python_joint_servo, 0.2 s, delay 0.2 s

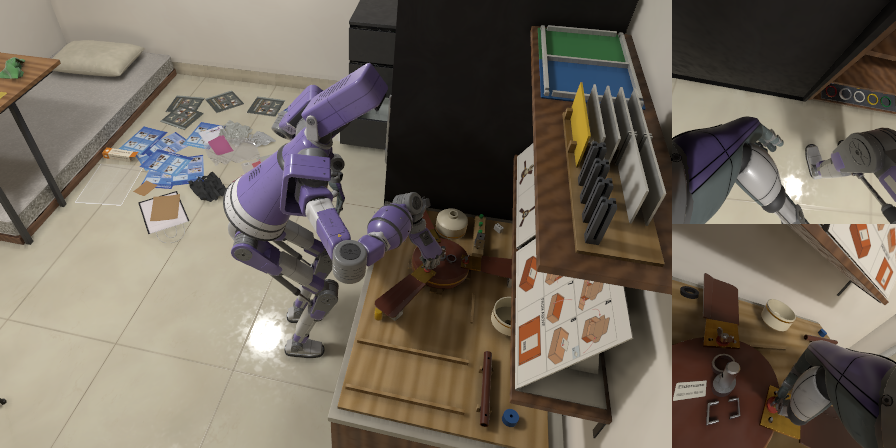R joints 113 75 -82 131 52 -103 107, 451 -338 887, 1 0 -100, 58 -82 1, 0, tips 12 39 122, 16 55 124, 7 44 66, -10 41 58. L joints -10 46 -1 95 67 -56 17, 122 313 519, -59 -53 -61, -65 -12 75, 96, tips 15 12 123, 21 -106 124, 4 -106 125, -13 -107 122. Torso joints 329. Base. Camera 158 -1440 2181, 0 71 -71, 100 -1 -1
right.servo_j([1.980, 1.303, -1.430, 2.293, 0.900, -1.798, 1.864])
right.gripper.move(0.000)
right.move_thumb(0.012, 0.039, 0.122)
right.move_index(0.016, 0.055, 0.124)
right.move_middle(0.007, 0.044, 0.066)
right.move_ring(-0.010, 0.041, 0.058)
left.servo_j([-0.174, 0.796, -0.015, 1.658, 1.174, -0.974, 0.304])
left.gripper.move(0.096)
left.move_thumb(0.015, 0.012, 0.123)
left.move_index(0.021, -0.106, 0.124)
left.move_middle(0.004, -0.106, 0.125)
left.move_ring(-0.013, -0.107, 0.122)
torso.move(0.329)
base.move(0.000, 0.000, 0.000)

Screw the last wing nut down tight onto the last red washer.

right.servo_j([1.978, 1.341, -1.421, 2.303, 0.904, -1.726, 1.754])
right.move_thumb(0.015, 0.035, 0.123)
right.move_index(0.016, 0.057, 0.125)
right.move_middle(0.007, 0.044, 0.070)
right.move_ring(-0.010, 0.041, 0.062)
left.servo_j([-0.176, 0.796, -0.014, 1.660, 1.174, -0.973, 0.304])
